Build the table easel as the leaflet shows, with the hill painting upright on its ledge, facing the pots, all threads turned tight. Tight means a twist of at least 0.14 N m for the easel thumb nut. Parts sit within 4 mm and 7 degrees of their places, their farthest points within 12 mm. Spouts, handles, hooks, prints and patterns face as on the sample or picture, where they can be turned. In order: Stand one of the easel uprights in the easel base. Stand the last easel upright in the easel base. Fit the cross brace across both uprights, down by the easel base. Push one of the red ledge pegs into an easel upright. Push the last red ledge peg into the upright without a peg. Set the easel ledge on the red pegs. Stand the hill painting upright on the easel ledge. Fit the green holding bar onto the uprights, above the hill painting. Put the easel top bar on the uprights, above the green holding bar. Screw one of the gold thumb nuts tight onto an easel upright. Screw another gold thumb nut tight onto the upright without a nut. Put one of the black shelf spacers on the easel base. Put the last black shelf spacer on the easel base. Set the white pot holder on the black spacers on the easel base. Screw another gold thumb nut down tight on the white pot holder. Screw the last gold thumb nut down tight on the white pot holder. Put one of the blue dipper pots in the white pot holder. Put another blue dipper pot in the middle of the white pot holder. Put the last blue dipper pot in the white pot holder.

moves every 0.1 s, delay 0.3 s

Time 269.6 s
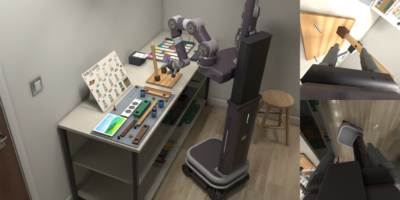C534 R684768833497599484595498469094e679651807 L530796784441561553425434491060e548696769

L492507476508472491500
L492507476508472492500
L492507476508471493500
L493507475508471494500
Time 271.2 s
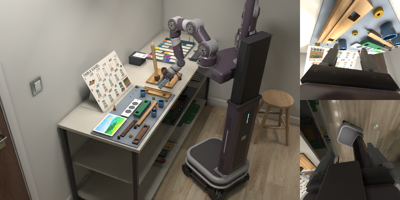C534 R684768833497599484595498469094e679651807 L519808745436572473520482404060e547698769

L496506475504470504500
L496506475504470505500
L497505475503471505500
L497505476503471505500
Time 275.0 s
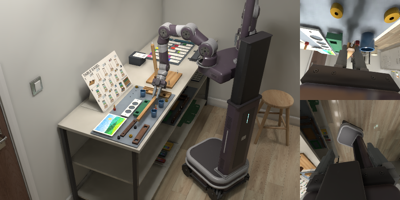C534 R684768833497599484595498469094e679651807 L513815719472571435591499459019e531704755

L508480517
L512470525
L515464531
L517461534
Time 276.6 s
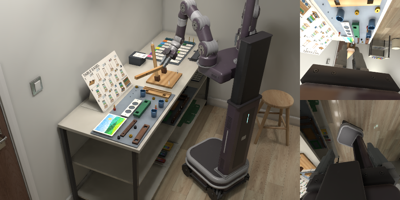C534 R684768833497599484595498469094e679651807 L525772759445563445573503432019e566670772

L494483518492525511500
L495486515494520510500
L496489512495515509500
L496490511494514509500
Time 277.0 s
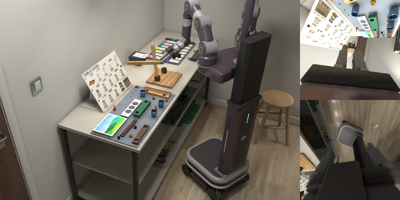C534 R684768833497599484595498469094e679651807 L522766767419547466540503408019e574670774

L497488512493515510500
L497485515492519513500
L496483517491521516500
Re500500499 L496483518491520516500e494518511
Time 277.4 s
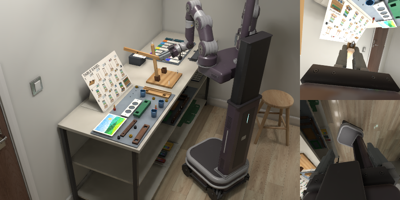C534 R684768833497599484595498469094e679651807 L520762772408535481520499402019e576672776

L497485516491518515500
L498488512493514513500
L499490509494510511500
L499488511493512513500
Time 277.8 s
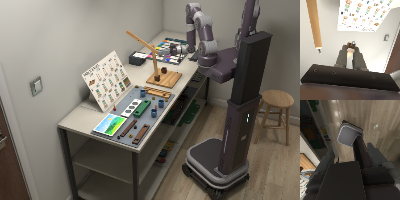C534 R684768833497599484595498469094e679651807 L519754781401511509489484402019e575679780

L499485514491515517500
L499485514491515518500
Re500500501 L498487514492514516500e480513487
L499488513493512515500
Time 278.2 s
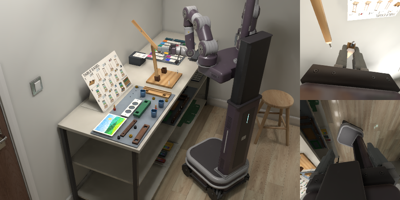C534 R684768833497599484595498469094e679651807 L518749787404493528475469408019e569685781

L500487511494511515500
Re500500501 L501488509494510515500e501503457
L501489508494509514500
L501489510493509514500
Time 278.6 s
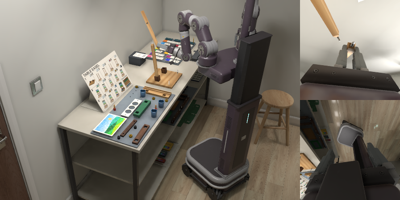C534 R684768833497599484595498469094e679651807 L518744793415477548467453418019e563690772

L500487514492511518500
L501485516490514522500
L501484516490514525500
L502484516490514526500
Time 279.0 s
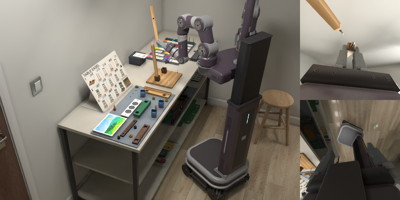C534 R684768833497599484595498469094e679651807 L519740799431465563469437429019e561692759

L503485516490513526500
L503486516490513526500
L502487516490512526500
L502487516490512526500
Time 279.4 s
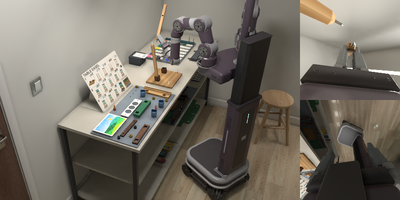C534 R684768833497599484595498469094e679651807 L520733806461456581483417446019e553692751

L502487515491512527500
L502488515491512527500
L502489515490511527500
L502489514491510527500
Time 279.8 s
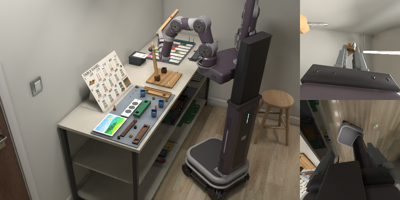C534 R684768833497599484595498469094e679651807 L521728814495459591509409460019e549689745

L502489514491511526500
L501490514491511526500
L501491513491511526500
L501491512491511526500
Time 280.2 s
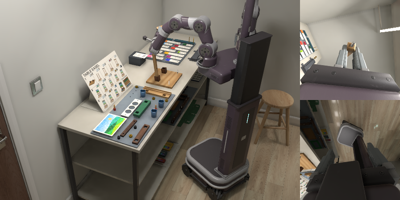C534 R684768833497599484595498469094e679651807 L522724820525477594539413469019e547685744

L500491512491511526500
L499491512490510526500
L499491513490510525500
L499491512490510525500
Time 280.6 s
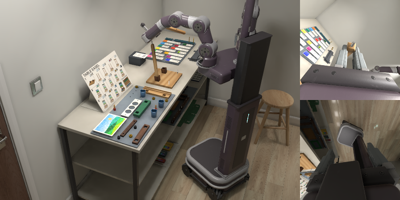C534 R684768833497599484595498469094e679651807 L522721827545505589566430471019e547680746

L498492511490510524500
L498492510491509521500
L498493507493506515500
L498496505494505512500
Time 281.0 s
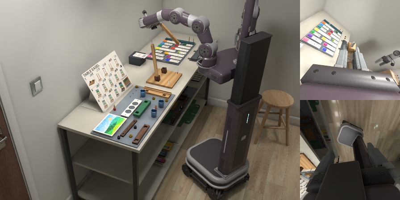C534 R684768833497599484595498469094e679651807 L521718832550537578583454469019e548676750

L498501506493507516500
L497508508491508519500
L498524507493506515500
L499539504496504508500
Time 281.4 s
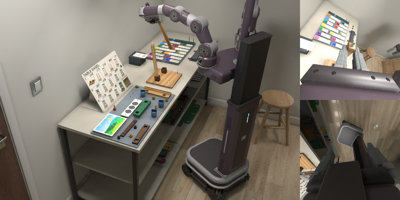C534 R684768833497599484595498469094e679651807 L520717836546558567589471464019e548676754

L500548500499502503500
L500547498
L500537498
L501524498
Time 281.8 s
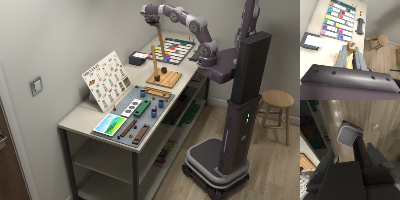C534 R684768833497599484595498469094e679651807 L520732838541569560590482459019e548680759

L501512499
hold
hold
hold
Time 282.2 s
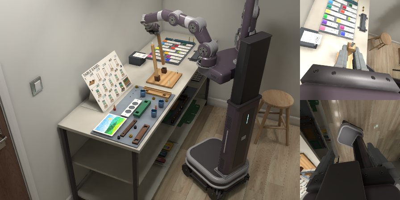C534 R684768833497599484595498469094e679651807 L520745838541569560590482460019e547685760

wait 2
L502501498499500500500
L503503498498500501500
L504504498
L504504498499500501500
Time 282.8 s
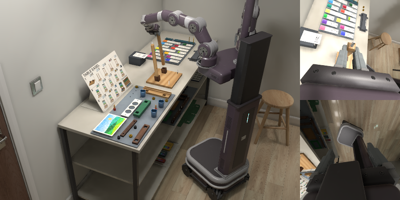C534 R684768833497599484595498469094e679651807 L520745838540570559590482460019e547685760

L504504498498501501500
L503504498
L503504498498500500500
L503504498498500500500
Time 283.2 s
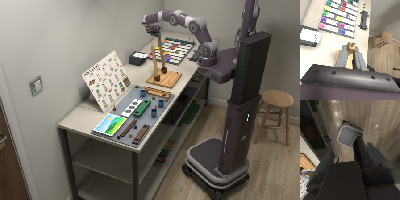C534 R684768833497599484595498469094e679651807 L521747838539572557590483460019e548685760

L503504498
L502505498
L501504498
L502505498
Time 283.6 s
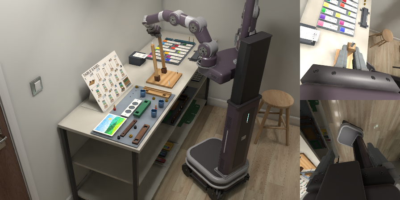C534 R684768833497599484595498469094e679651807 L522750837539573555590482460019e548685761

L502506499
L503508499
L503509499
L503511499
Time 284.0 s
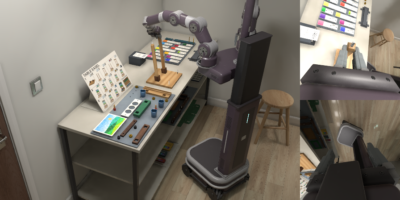C534 R684768833497599484595498469094e679651807 L522751837539573556590483460019e548685761

L503512498
L503513498
L503513498
L503514499
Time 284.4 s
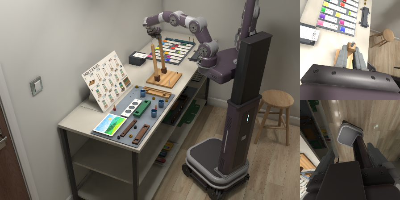C534 R684768833497599484595498469094e679651807 L523752837539573557590483460019e548686761

L503514499
L504513498
L504513498
L504513498
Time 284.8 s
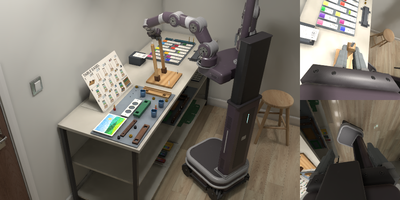C534 R684768833497599484595498469094e679651807 L523755837539573557590483460019e548687761

L503514498
L503514498
L504514498
L504513498
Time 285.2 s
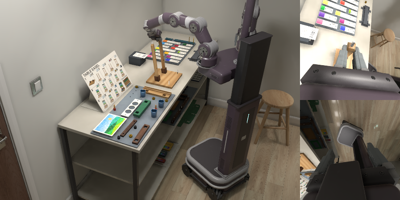C534 R684768833497599484595498469094e679651807 L523757837539572557590483460019e548688761

L500498500499500500500
hold
hold
L501498498
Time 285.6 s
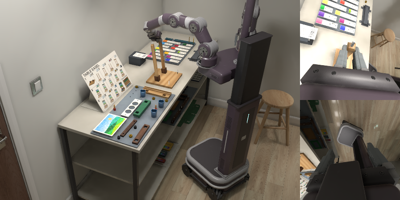C534 R684768833497599484595498469094e679651807 L523758836539572557590483460019e548688761

hold
hold
L501498499499500500519
hold
